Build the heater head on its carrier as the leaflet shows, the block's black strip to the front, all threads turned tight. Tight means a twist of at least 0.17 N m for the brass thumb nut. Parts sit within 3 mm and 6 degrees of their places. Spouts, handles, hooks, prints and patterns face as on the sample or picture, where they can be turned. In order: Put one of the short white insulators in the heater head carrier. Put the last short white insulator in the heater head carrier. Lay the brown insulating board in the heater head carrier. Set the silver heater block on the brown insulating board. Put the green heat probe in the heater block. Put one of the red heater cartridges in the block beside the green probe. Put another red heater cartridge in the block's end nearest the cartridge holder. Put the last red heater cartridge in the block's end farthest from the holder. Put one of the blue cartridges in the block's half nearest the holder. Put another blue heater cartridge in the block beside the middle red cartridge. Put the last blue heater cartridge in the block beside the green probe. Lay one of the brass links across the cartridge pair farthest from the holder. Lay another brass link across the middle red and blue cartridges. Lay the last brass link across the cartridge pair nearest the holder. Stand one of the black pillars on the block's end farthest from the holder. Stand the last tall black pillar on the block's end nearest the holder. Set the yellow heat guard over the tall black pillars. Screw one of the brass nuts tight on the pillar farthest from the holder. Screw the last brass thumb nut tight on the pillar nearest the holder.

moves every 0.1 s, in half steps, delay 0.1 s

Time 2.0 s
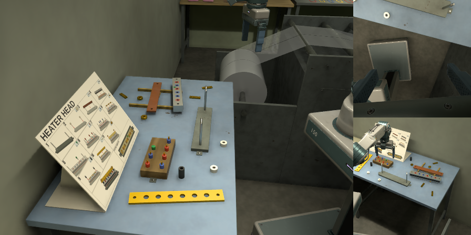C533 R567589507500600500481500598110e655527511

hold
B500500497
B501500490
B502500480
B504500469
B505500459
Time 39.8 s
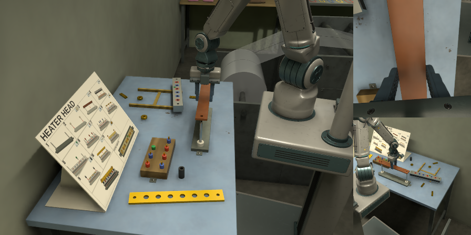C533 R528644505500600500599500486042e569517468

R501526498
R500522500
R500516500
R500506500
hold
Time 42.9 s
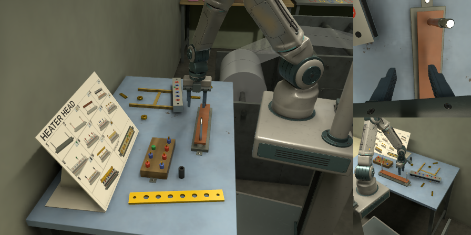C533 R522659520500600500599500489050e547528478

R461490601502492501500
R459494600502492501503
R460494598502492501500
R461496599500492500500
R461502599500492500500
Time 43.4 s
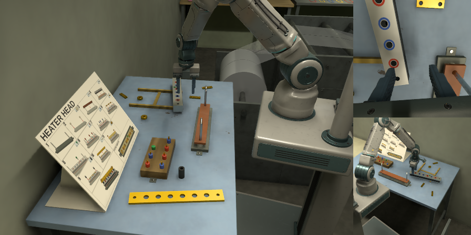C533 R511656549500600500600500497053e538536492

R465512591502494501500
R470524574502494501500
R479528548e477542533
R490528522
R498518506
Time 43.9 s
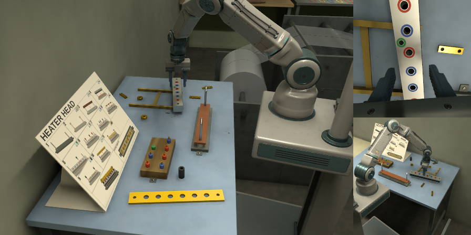C533 R503659569501600500600499502053e531547506

hold
hold
hold
R500512500
R500526500
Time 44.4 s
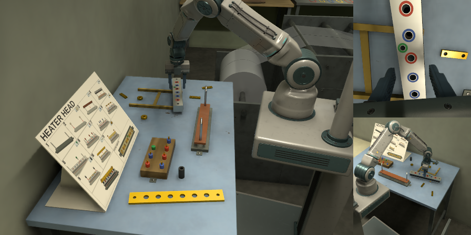C533 R502663570500600501600500502053e530549506

R500536500
R498538499
R500530500
R500520500
hold
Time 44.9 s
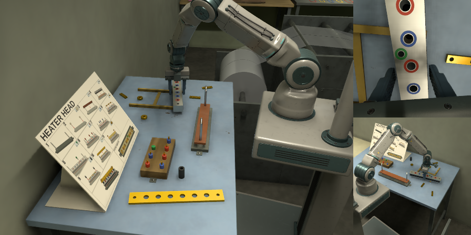C533 R502671570500600501600500502053e528553509

hold
R500500500
R500500500498500499460
R500500500498500499460
R500500500500498500460
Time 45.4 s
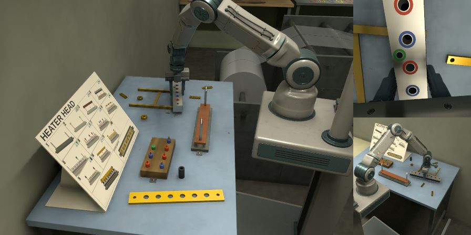C533 R502672570500600500600500502043e528554509

R500500500500498500490
R500500500500500500490
R500500500500500500490
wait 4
R502486496
R504468491499502502500
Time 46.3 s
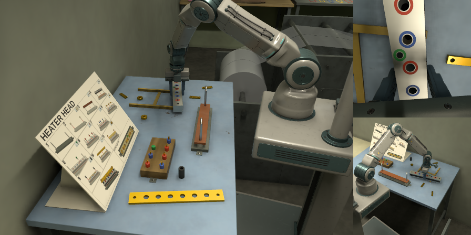C533 R502672570501600500600499503044e528554509

R512442468
R524424445501504503500
R531418424500506500500
R533424419500506500500e543434427
R535434415500506500500e546440429
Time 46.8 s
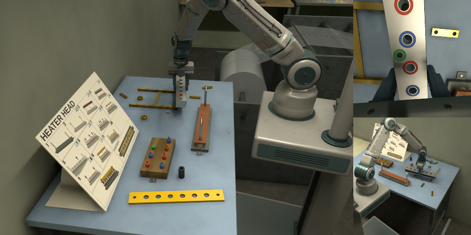C533 R507660560500600500600500500044e534542500

R536442413500506500500
R536444411500506500500
R536444411498506499500
R535446409498506499500
R535446410498506499500
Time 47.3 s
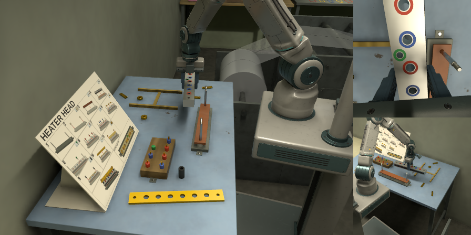C533 R516645535500600500600500493044e548526482

R537448409499506502500
R537452409499506502500
R536462411498506499500
R533472419498506499500e572478475
R524494441e539492480
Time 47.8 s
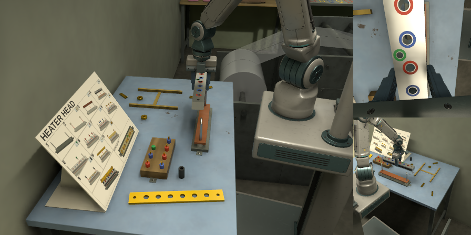C533 R525635514500600501599500487044e571515471

R513514464500502500500e506504487
R506522487e486510498
R502516496e484510502
R502504501e492506503
Re497502503
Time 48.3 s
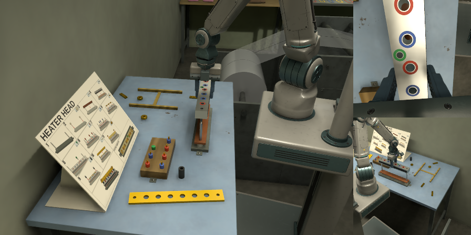C533 R528640505500600500599500485044e573515467

R500492500
hold
hold
R500498500
R501504498
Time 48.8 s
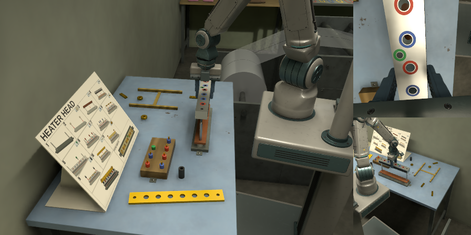C533 R528640505500600500599500485044e573515467

R503510499
R502512501
R501516503
R500518500
R500514500
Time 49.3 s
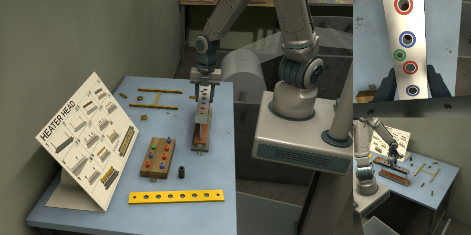C533 R528645505500600500599500485044e568517467

R502506501
R503500499
hold
R500492500
hold
R500494500
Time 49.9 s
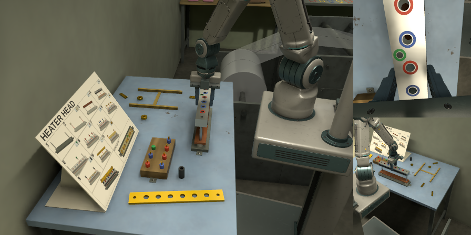C533 R528648505500600500599500485044e565518467

R502506501
R502524501
R500540500
R500548500
R502548501
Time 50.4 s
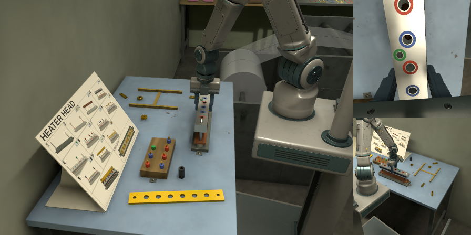C533 R528656505500600501599500485044e559521469

R502542501
R502528501
R503514499
R501502498
hold
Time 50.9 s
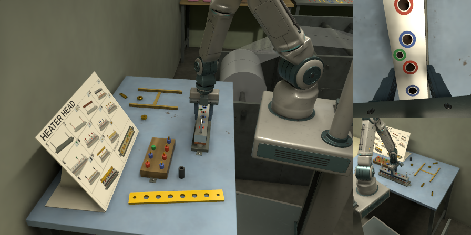C533 R528666505500600500599500485044e549527474

hold
R502502501499500502510
R502502501499500502507
R502500501
hold
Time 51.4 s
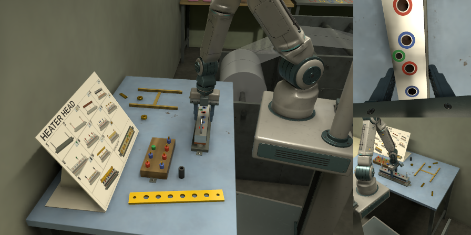C533 R528666505499600500599501485051e549527475

R501488498
R501470498
R497442497
R492414492
R475408478500500500495
